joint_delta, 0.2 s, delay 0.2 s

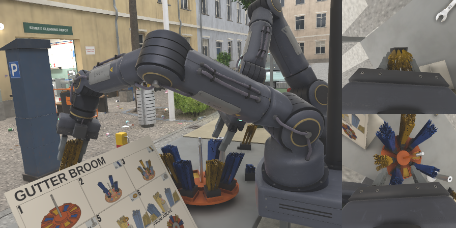R joints -47 38 25 119 -62 57 72, 289 86 222, 45 -1 -89, 59 -74 31, 66. L joints 39 48 52 72 -73 65 -14, 631 384 223, 34 17 -93, -50 -80 -33, 44. Torso joints 571. Base. Camera -47 905 473, 52 -84 -18, -85 -52 -6

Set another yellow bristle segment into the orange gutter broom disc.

R625371422600478413581503 L489375574588579586533482 B500500500
